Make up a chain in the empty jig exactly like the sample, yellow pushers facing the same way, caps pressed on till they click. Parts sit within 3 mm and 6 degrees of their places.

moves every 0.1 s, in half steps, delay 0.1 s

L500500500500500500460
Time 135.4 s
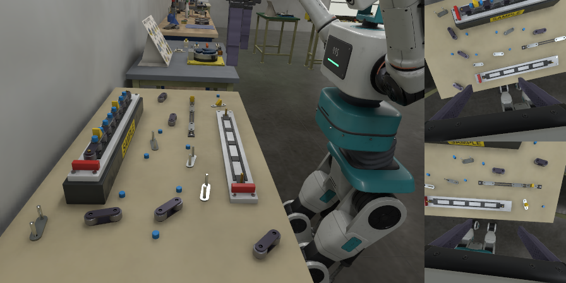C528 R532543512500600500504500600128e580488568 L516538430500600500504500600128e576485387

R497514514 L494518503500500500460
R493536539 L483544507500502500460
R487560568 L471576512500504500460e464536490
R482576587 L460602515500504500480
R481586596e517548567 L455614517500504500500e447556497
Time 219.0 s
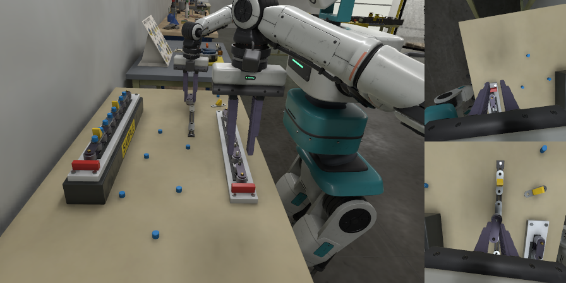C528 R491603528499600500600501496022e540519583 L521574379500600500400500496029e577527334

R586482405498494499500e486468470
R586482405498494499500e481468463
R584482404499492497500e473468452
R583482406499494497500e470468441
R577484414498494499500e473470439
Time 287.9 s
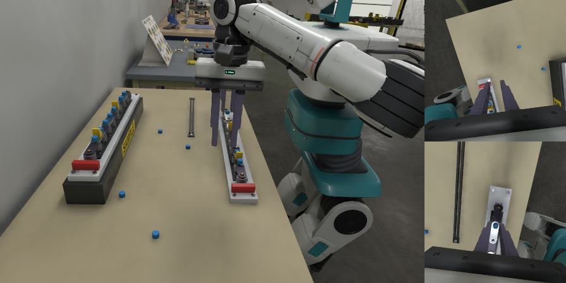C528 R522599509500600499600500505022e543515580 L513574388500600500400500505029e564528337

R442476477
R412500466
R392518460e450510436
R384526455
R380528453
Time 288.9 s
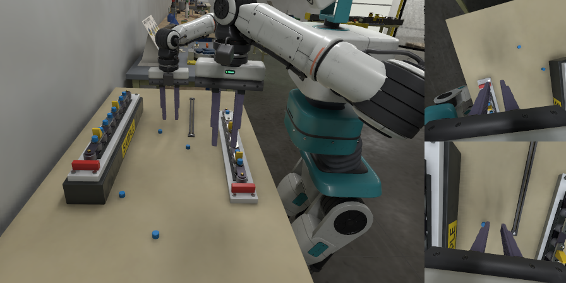C528 R467607488502600500600498505031e520529539 L513574388500600499400500505029e564528337

R465536489
R484524496
R494508499
hold
hold
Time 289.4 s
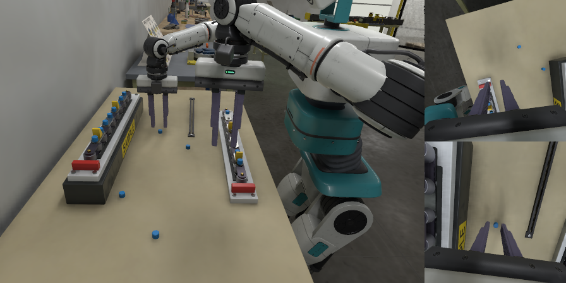C528 R462612487501600500600499505031e519533534 L513574388500600499400500505029e564528337

R502518501
R504534502499502502500
R504528502
R502512501
hold
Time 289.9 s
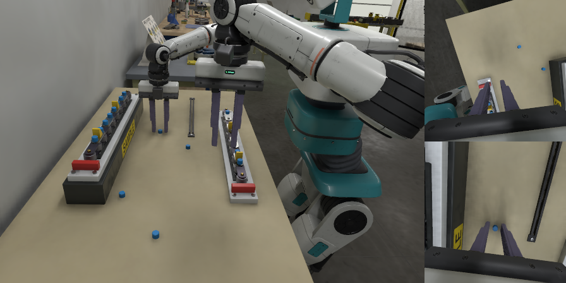C528 R463617487500600500600500504031e519535536 L513574388500600500400500505029e564528337

hold
R500500500500500500469
hold
hold
hold
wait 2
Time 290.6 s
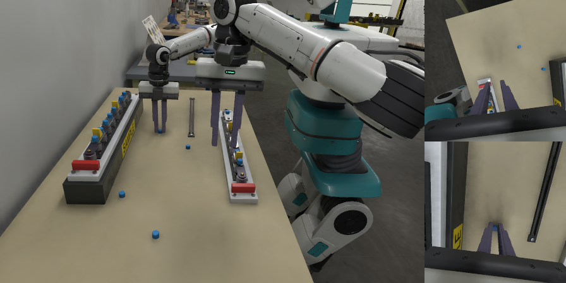C528 R463617487500600500600500504014e519535536 L513574388500600500400500505029e564528337

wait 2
R507478499
R518458500e506462514
R546456499e510454532
R578462498
R602462499
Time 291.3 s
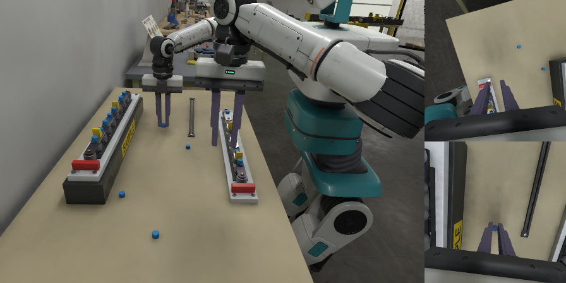C528 R470609487499600500600501504014e521526544 L513574388500600500400500505029e564528337

R616458497
R624456497
R624454497
R621454497e528452528
R618460498e527456518
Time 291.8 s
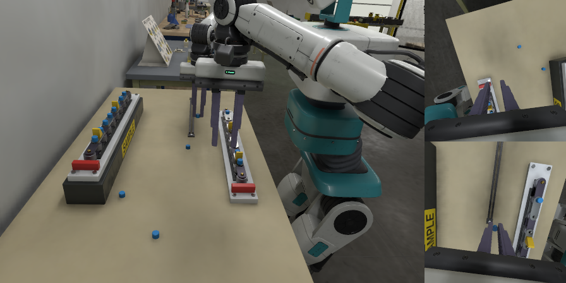C528 R503597486498600499600502505014e529513556 L513574388500600500400500505029e564528337

R605482498e519472512
R584508499
R548534498
R519550499
R504536500
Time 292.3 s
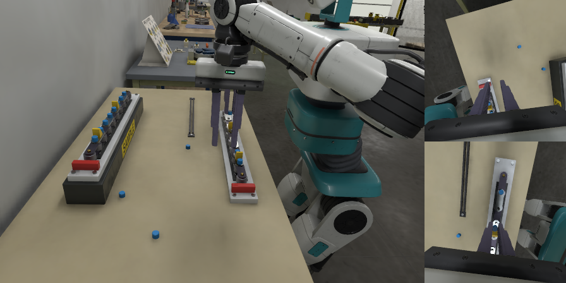C528 R524598485499600500600501504014e530511557 L513574388500600500400500505029e564528337

hold
hold
hold
hold
R498504499
R499508497500498500500
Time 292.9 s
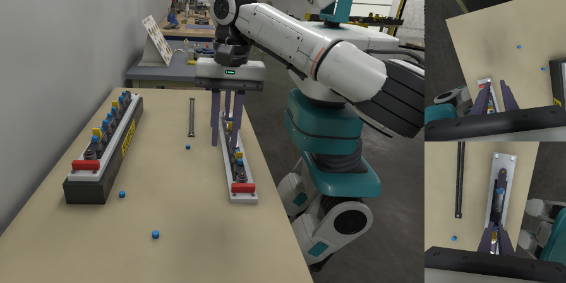C528 R525601485500600500600500504014e530511557 L513574388500600500400500505029e564528337

R501510498
R500508500
R500508500
R500510500
R500510500
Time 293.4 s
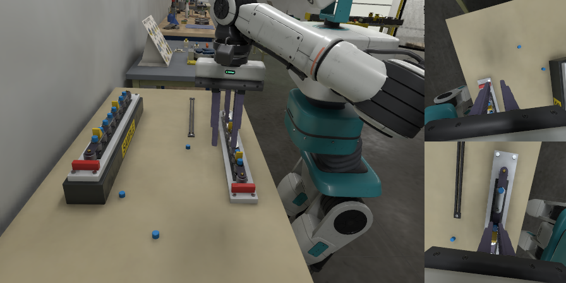C528 R524604485500600500600500505014e529513556 L513574388500600500400500505029e564528337

R500510500
R500510500
R500514500
R500516500
R500520500
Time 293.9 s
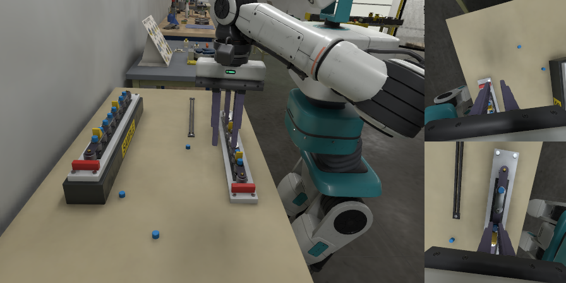C528 R524605485499600499600501505014e529513556 L513574388500600499400500505029e564528337

hold
hold
R500508500
R500504500
R500498500
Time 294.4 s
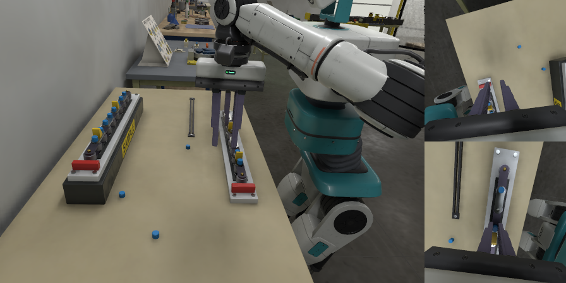C528 R524606485500600499600500505014e529514556 L513574388500600500400500505029e564528337

R500494500
hold
R500494500
hold
hold
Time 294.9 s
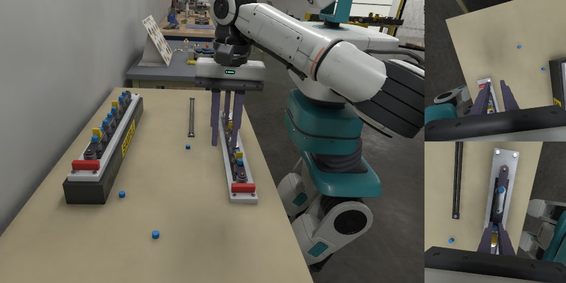C528 R524605485500600500600500505014e529514556 L513574388500600500400500505029e564528337

R500500500
hold
hold
hold
R500500500
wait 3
R500500500500500500510
R500500500500500500508
hold
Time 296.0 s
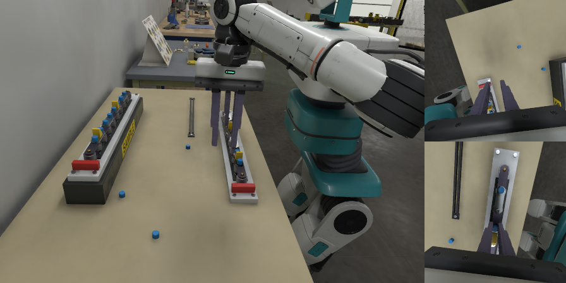C528 R524606485500600499600500505014e529514556 L513574388500600500400500505029e564528337

hold
hold
hold
R501470503
R500442509500500500509
R497446532
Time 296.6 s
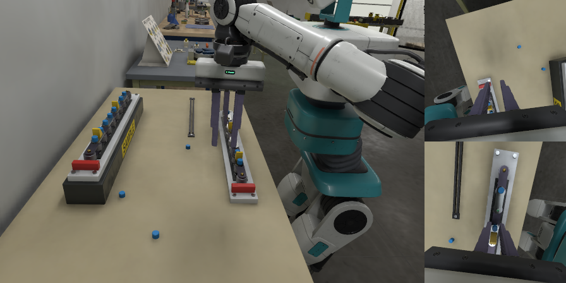C528 R524601485500600499600500505022e531511558 L513574388500600500400500505029e564528337

R495468563
R491490595
R489504616e563520600
R488510627e576526601
R489510630503500499500
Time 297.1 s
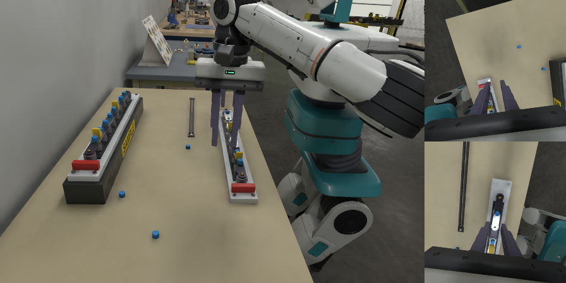C528 R523596505499600499600501505031e542513577 L513574388500600500400500505029e565528337

R488510631
R488510631
R488510631
R488510631
R488510631
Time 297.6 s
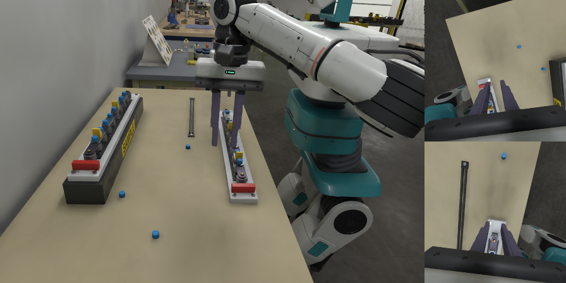C528 R520598545500600499600500505031e573530603 L513574388500600500400500505029e565528337

R488510631
R485510632
R487512629
R488520613
R490530592
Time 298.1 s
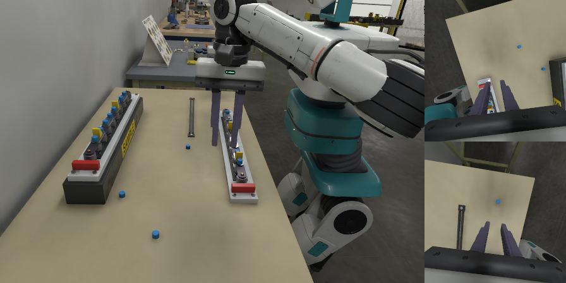C528 R517602580500600499600500505031e589539607 L513574388500600500400500505029e565528337

R494544555
R496552525
R496536507
R497512501
hold
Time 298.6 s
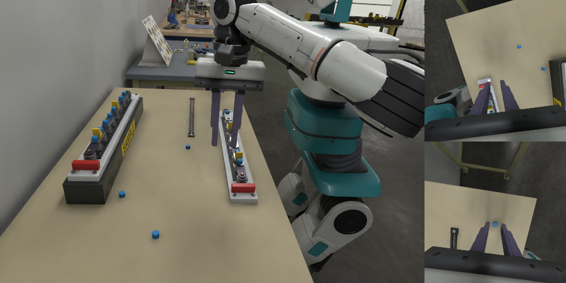C528 R516612591500600500600500505031e590541607 L513574388500600500400500505029e564528337

hold
R500516500
R502532501
R503526499
R500510500
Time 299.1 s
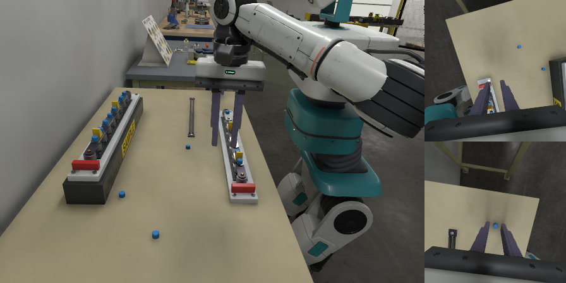C528 R517615591500600500600500505031e590541607 L513574388500600500400500505029e564528337

R500504500
hold
R500500500
R500498500500500500469
hold
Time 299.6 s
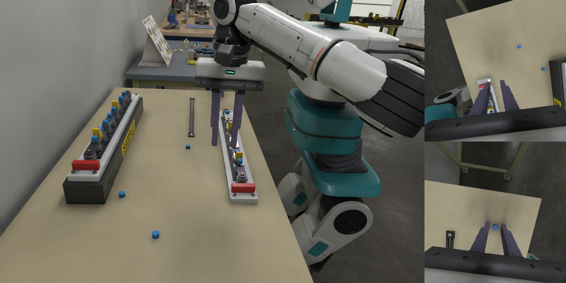C528 R517617591500600500600500505031e589541607 L513574388500600500400500505029e564528337

R500500500
hold
hold
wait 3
R501476494
R502456483
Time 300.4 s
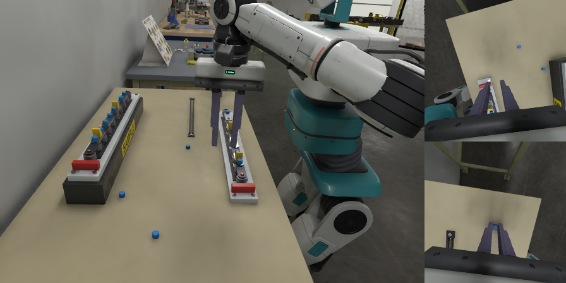C528 R517616591500600500600500505014e590541607 L513574388500600500400500505029e564528337

R505460455
R506472424500500500500
R508476398
R511476379
R511476370e439468487
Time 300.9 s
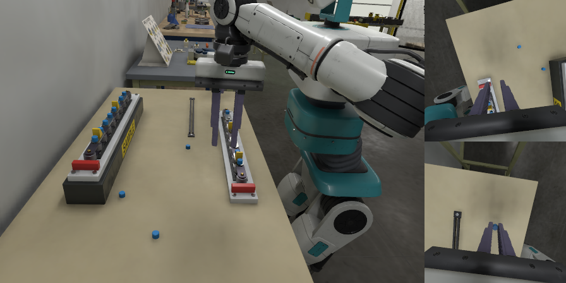C528 R518607575499600501600501505014e586539606 L513574388500600499400500505029e564528337

R511476370e426458477
R513474371
R513476371
R511476370
R511476370e404452432
